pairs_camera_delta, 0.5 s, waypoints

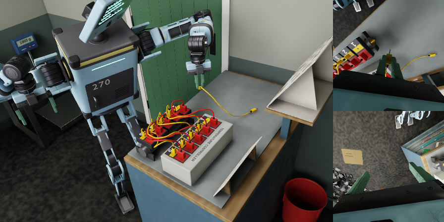R -495 16 1110, 11 79 60, 85 -39 36, 110. L 162 -123 1373, 12 87 48, 99 -13 -1, 14. Base. Camera 936, -11 -79 -60

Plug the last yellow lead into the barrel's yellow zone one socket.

R: position x=+0 y=+0 z=+0 | L: position x=-67 y=+18 z=-15 rotation rx=-18.9 ry=+19.9 rz=+19.6 grip=-14 | base forward=+0 left=+0 turn_left=+0.0
